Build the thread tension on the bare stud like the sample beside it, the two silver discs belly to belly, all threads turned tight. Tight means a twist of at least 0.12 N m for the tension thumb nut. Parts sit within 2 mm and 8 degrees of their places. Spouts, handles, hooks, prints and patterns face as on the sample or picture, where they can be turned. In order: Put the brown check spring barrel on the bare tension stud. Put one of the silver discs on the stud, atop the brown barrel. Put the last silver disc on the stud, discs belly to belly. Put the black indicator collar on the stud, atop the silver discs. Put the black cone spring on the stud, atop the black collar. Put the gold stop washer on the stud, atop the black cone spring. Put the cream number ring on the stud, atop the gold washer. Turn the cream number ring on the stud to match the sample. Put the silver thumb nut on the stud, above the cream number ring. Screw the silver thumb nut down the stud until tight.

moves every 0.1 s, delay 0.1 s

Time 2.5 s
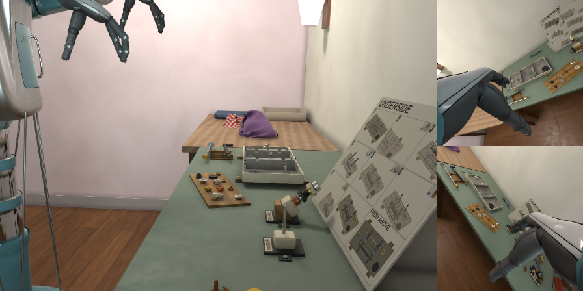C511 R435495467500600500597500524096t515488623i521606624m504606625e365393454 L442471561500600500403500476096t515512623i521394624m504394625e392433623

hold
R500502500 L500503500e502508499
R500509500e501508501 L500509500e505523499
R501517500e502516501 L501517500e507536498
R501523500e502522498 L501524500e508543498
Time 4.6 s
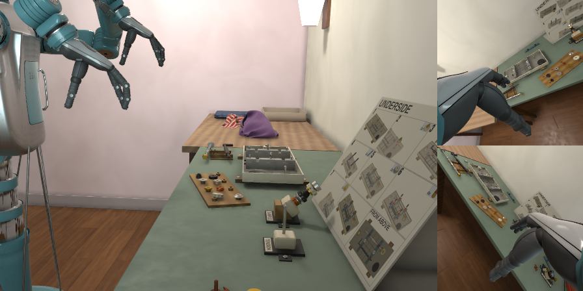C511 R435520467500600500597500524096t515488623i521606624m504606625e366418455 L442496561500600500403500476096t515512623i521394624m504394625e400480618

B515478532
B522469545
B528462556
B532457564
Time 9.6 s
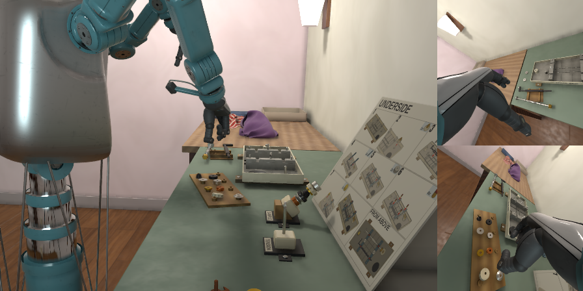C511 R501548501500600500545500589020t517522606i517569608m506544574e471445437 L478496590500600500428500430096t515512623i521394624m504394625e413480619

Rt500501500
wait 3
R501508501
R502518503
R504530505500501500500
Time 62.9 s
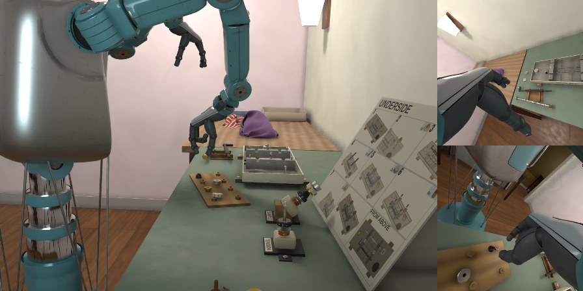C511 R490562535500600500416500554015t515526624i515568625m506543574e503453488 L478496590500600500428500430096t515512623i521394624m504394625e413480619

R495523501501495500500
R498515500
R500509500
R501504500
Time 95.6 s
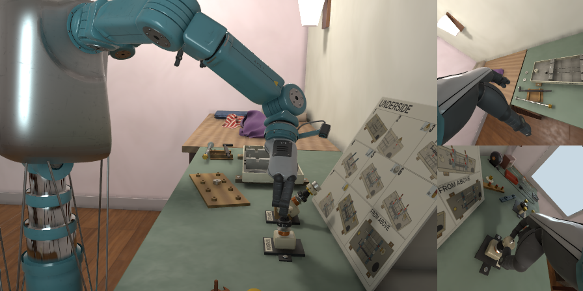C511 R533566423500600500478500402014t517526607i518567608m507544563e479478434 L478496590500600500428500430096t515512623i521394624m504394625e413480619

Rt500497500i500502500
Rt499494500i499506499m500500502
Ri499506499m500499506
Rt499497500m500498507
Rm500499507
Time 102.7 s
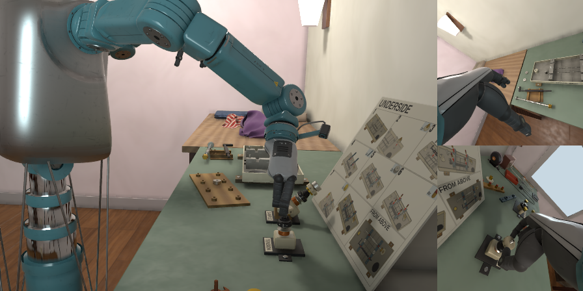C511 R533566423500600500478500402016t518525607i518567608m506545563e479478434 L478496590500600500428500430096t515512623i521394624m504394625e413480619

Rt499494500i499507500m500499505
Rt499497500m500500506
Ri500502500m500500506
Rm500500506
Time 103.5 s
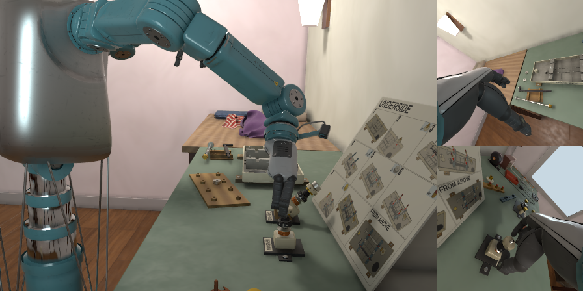C511 R533566423500600500478500402024t517520607i517574608m506543574e479478434 L478496590500600500428500430096t515512623i521394624m504394625e413480619

R499482502t500503500i500497500
R496474510t500503499i500497499
R492471521500498500500t500502500
R488479535500495500500i500498499e491500493
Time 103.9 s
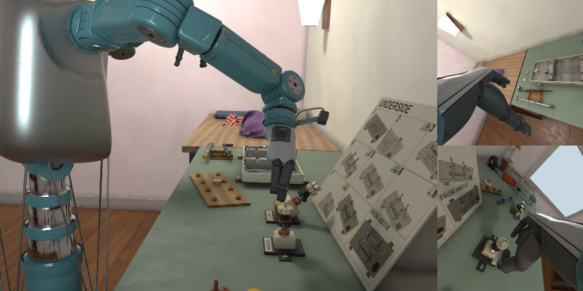C511 R532558426500600500479500402020t517522606i517571608m506543574e476477432 L478496590500600500428500430096t515512623i521394624m504394625e413480619

R484490546500491500500t500503499i500497499m500500498
R483498550500488500500t500499500i500500501m500501500
R482500551500486501500t501500500i500501501m500500501
R482500551500484501500t500499501m500500501
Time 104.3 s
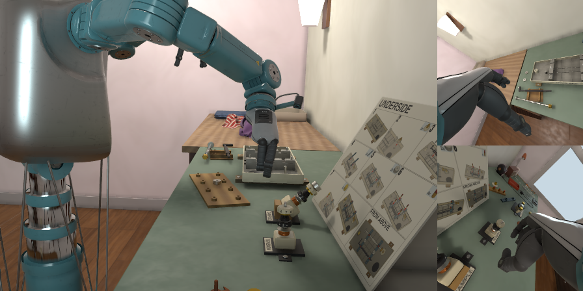C511 R526554445500600500493500400019t517523606i517570607m506544574e474477430 L478496590500600500428500430096t515512623i521394624m504394625e413480619

R482500551500482500500
R481501550501481500500
R482501550501480501500
R482500551500479501500
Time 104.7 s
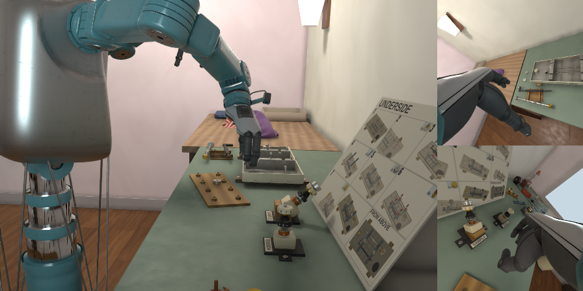C511 R519554467501600500520500402019t517523607i517571608m506544574e479477434 L478496590500600500428500430096t515512623i521394624m504394625e413480619

R482500551500479501500
R482500551501479500500
R482501550501480500500
R482502550500480500500
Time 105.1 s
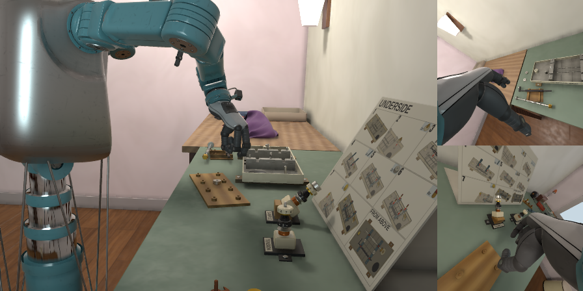C511 R512554489501600500549500413019t517523607i517571608m506544574e488480443 L478496590500600500428500430096t515512623i521394624m504394625e413480619

R482505550500481501500e525510540
R484514548500483501500
R486523542500484500500
R488532532501487500500
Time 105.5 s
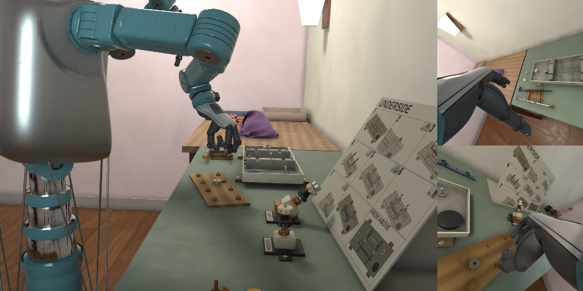C511 R505558510500600499570500429019t517523607i517571608m506544574e499485459 L478496590500600500428500430096t515512623i521394624m504394625e413480619

R492537521501490500500
R496533511500493500500
R498526505500495500500
R499518502
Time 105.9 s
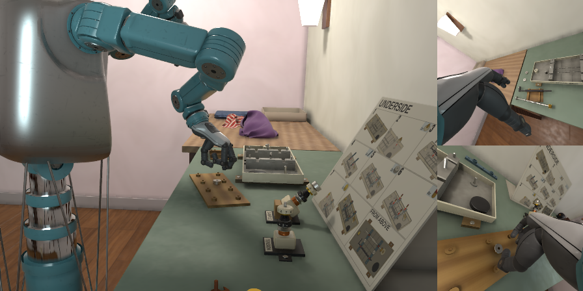C511 R502572518500600499580499439019t517523607i517571608m506544574e503493472 L478496590500600500428500430096t515512623i521394624m504394625e413480619

R500511500
R500505500
R500502500
hold
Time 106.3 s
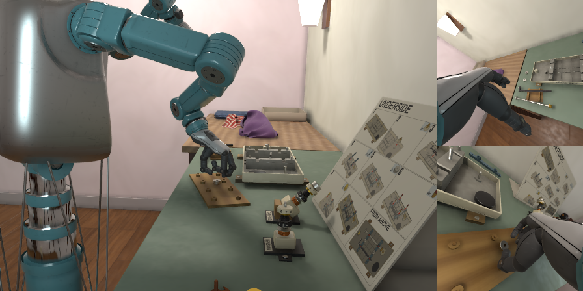C511 R502576518500600500580500440019t517523607i517571608m506544574e503496473 L478496590500600500428500430096t515512623i521394624m504394625e413480619

hold
R500500500
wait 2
R500505500
R500509500e501501504
R500511500
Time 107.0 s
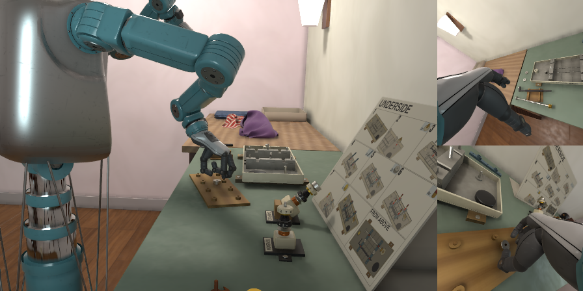C511 R502578518500600500580500440019t517523607i517571608m506544574e503496473 L478496590500600500428500430096t515512623i521394624m504394625e413480619

R501509500
R500507500
R500505500
R500503500
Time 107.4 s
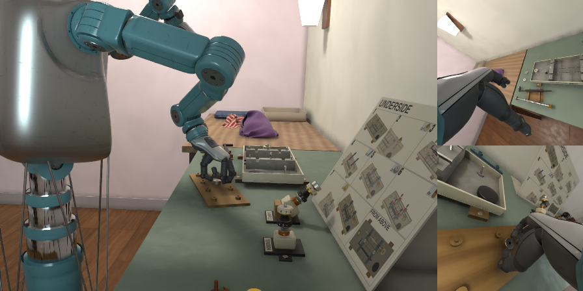C511 R502581518500600500580500440019t517523607i517571608m506544574e503497475 L478496590500600500428500430096t515512623i521394624m504394625e413480619

R500502500
hold
Rt501505500i501495500
hold
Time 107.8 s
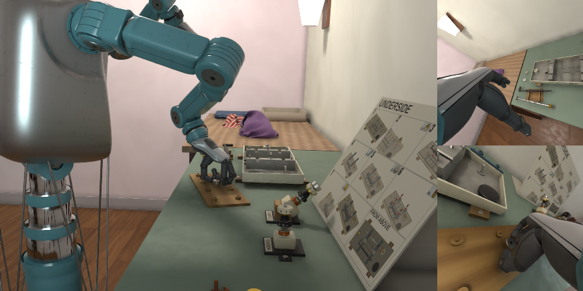C511 R502582518500600500580500440019t517523607i517570608m506544574e503498475 L478496590500600500428500430096t515512623i521394624m504394625e413480619

Ri500495500
Rt500502499i500495500
Rt500502499i500495500
Rt500502500i501495500
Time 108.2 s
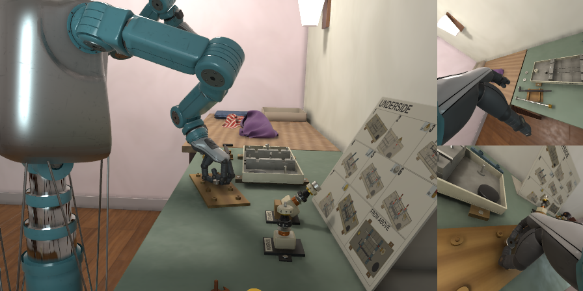C511 R502582518500600500580500440011t518528607i518564608m506544574e503498475 L478496590500600500428500430096t515512623i521394624m504394625e413480619

Rt500499499i500499499
Rt500501499i501498498m500500498
Rt500504498i500496497m500500497
Rm500500497
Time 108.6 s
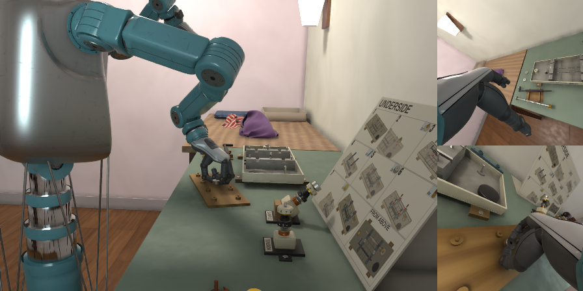C511 R502582518500600500580500440010t517528606i518562607m506544573e503498475 L478496590500600500428500430096t515512623i521394624m504394625e413480619

Rt501505498i501494498m500500497
Rm500500497
Rt500504498m500500497
Rm500500497
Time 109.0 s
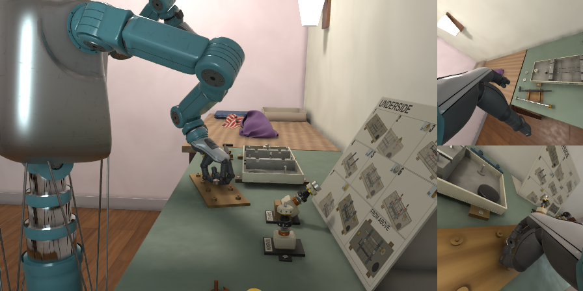C511 R502582518500600500580500440009t518530606i518563608m506544569e503498475 L478496590500600500428500430096t515512623i521394624m504394625e413480619

hold
R500499500m500500497
R500498500
R500493500m500500497
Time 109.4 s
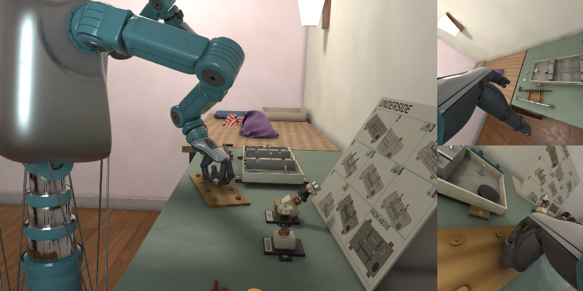C511 R502581518500600500580500440009t518530606i518563608m506544566e503498475 L478496590500600500428500430096t515512623i521394624m504394625e413480619

R500486500
R501475499500498500500
R502463498500494500500m500501499
R505455492500490500500
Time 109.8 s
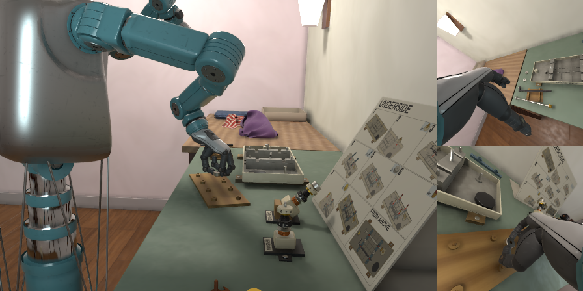C511 R502573518500600500582500442009t518530606i518563608m506544563e503495473 L478496590500600500428500430096t515512623i521394624m504394625e413480619

R510454484500487500500
R516461474500485500500
R522474465500482500500
R526486459500480500500
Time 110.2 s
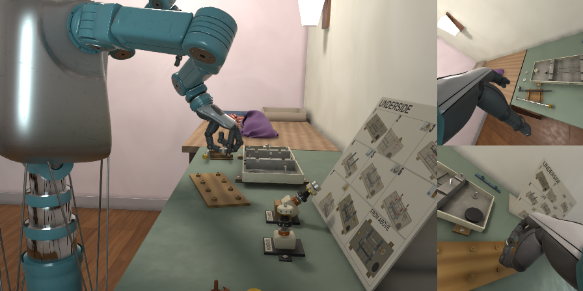C511 R507556510500600500591500460009t518530606i518563608m506545563e497485456 L478496590500600500428500430096t515512623i521394624m504394625e413480619

R526495455500479500500e445484438
R525499452500478500500
R522500450500476500500
R520500449500475500500
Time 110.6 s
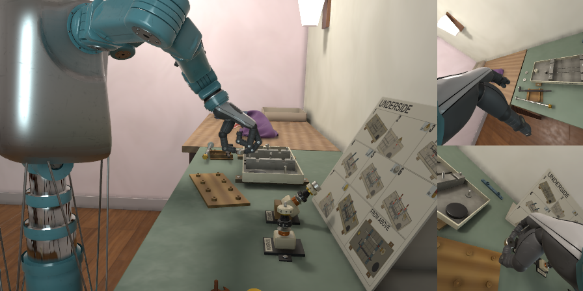C511 R518554490499600500599501490009t518530606i518563608m506545563e474477431 L478496590500600500428500430096t515512623i521394624m504394625e413480619

R517501449500475500500
R516500450500476500500
R514500452501478500500
R512499458501480499500e507461512
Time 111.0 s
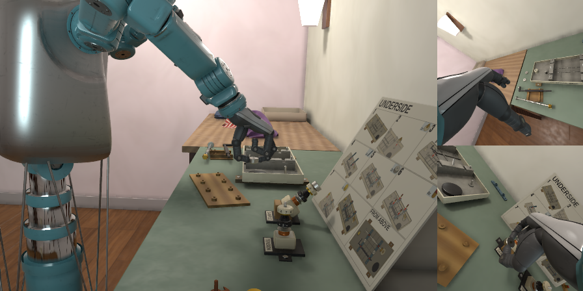C511 R524554468499600500597501525009t518530606i518563608m506545563e456466422 L478496590500600500428500430096t515512623i521394624m504394625e413480619

R510498468501485498500
R508498476500490499500
R506500480500492500500
R505501481500491500500
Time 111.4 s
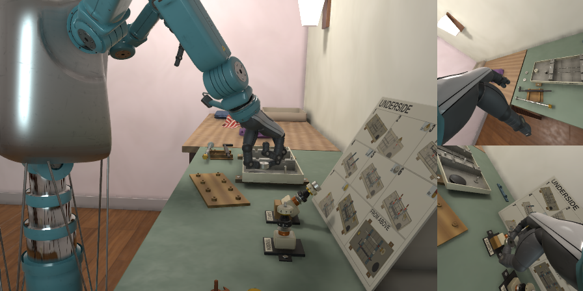C511 R528553455500600500590500544009t518530606i518563608m506545563e463450430 L478496590500600500428500430096t515512623i521394624m504394625e413480619

R505501478500490500500
R508501466500488500500
R511501455500485500500
R511502452500485501500
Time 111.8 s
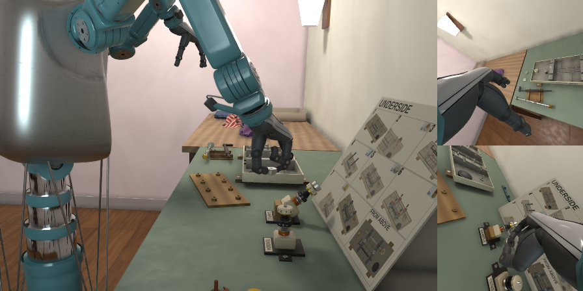C511 R531554442501600500582500558009t518530606i518563608m506545563e474446439 L478496590500600500428500430096t515512623i521394624m504394625e413480619

R510504456500488500500
R508506466500492500500
R506507476500495500500
R504507486
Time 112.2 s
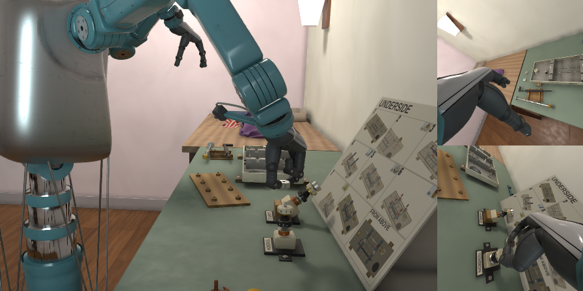C511 R534556426500600501571500570009t518530606i518563608m506545563e481457439 L478496590500600500428500430096t515512623i521394624m504394625e413480619

R502507493499499499500
hold
R500502499
hold
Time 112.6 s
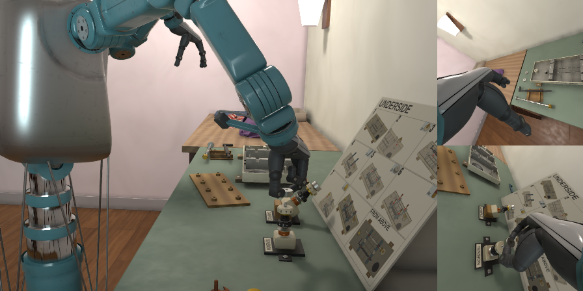C511 R535558423500600500570500571009t518530606i518563608m506545563e482463438 L478496590500600500428500430096t515512623i521394624m504394625e413480619

hold
hold
R500502500
R500505500
R500507500
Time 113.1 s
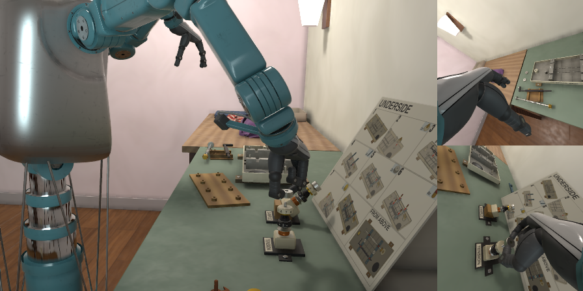C511 R535559423500600500570500571009t518530606i518563608m506545563e482463438 L478496590500600500428500430096t515512623i521394624m504394625e413480619

R500505500
R500504500
R500504500
R500503500
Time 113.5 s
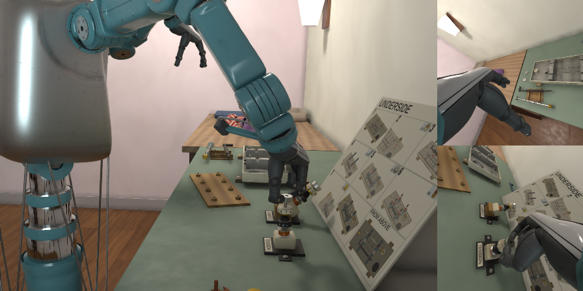C511 R535561423500600500570500571009t518530606i518563608m506545563e482465438 L478496590500600500428500430096t515512623i521394624m504394625e413480619

R500502500
R500502500
hold
hold
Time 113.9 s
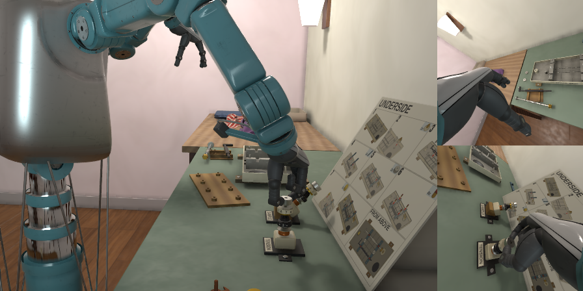C511 R534562423500600500570500571009t518530606i518563608m506545563e482466438 L478496590500600500428500430096t515512623i521394624m504394625e413480619

hold
hold
R500501500500507500500
R500501500500516500500
R500501500500524501500
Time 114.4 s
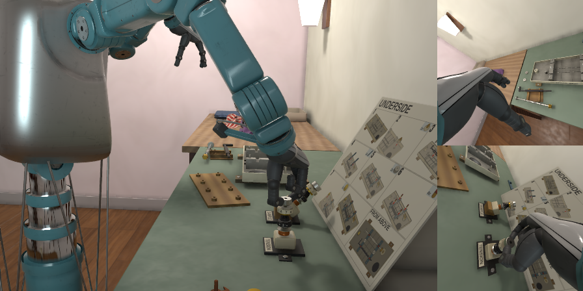C511 R534562423501600500575500566009t518530606i518563608m506545563e482465438 L478496590500600500428500430096t515512623i521394624m504394625e413480619

R500501500500528501500
R500501500500532500500
R500501500500533499500
R500501500500527500500
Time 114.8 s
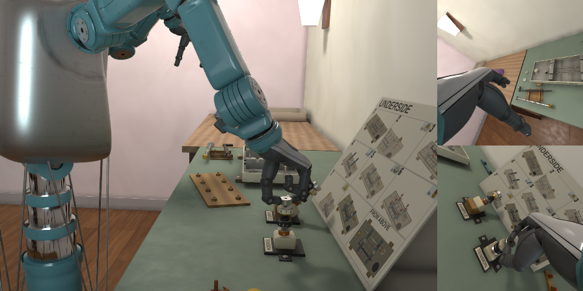C511 R534562422501600500596500529009t518530606i518563608m506545563e479458437 L478496590500600500428500430096t515512623i521394624m504394625e413480619

R500501500501519500500
R501500500500515500500
R500500501500514500500
R500501501500514500500
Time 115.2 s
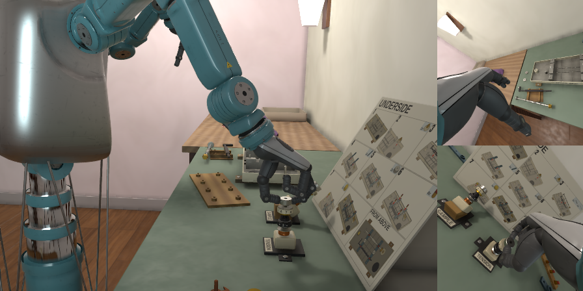C511 R534562422500600500600500500009t518530607i518563608m506545563e473455434 L478496590500600500428500430096t515512623i521394624m504394625e413480619

R500501501500516501500
R500501501500519501500
R500501501500520500500
R500501500500520500500
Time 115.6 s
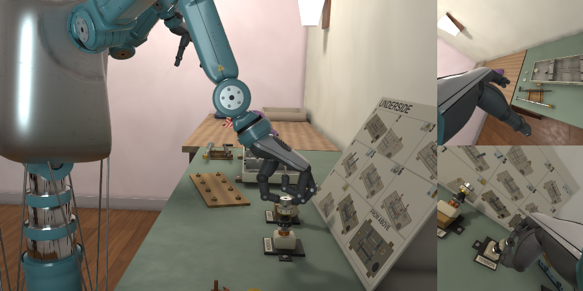C511 R534562423500600501597500475009t517530606i518563608m506545563e478452439 L478496590500600500428500430096t515512623i521394624m504394625e413480619

R500501500500518500500t500503499i501495498e522496527
R500501501499511500500t500501499i500498499
Rt500499500i500501500
Rt500498500i500501500
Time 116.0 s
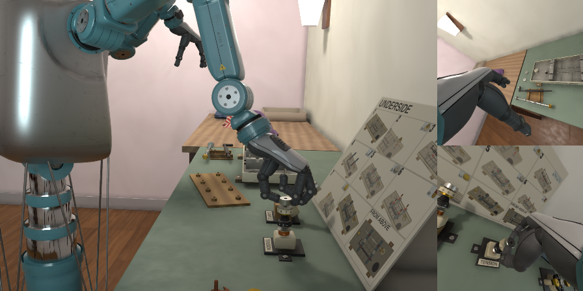C511 R534562423500600500590500455009t517530606i518564608m506545563e486450449 L478496590500600500428500430096t515512623i521394624m504394625e413480619

Rt500497500i500502500
Rt500497500i500502500
Rt499494501i499506500m500500502
Rt499490501i499511500m500499506
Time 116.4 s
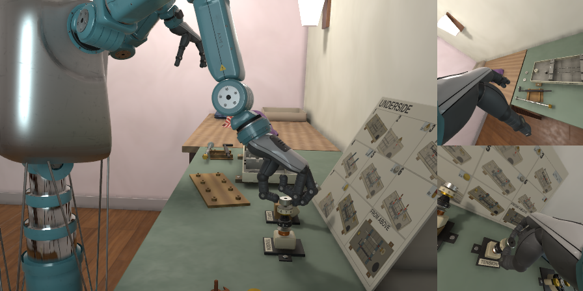C511 R534562423500600500590500456014t517526606i518566608m506545563e487450449 L478496590500600500428500430096t515512623i521394624m504394625e413480619

Rt499491500i499510499
Rt499495500m500500506
Rm500500506
Rt500499500
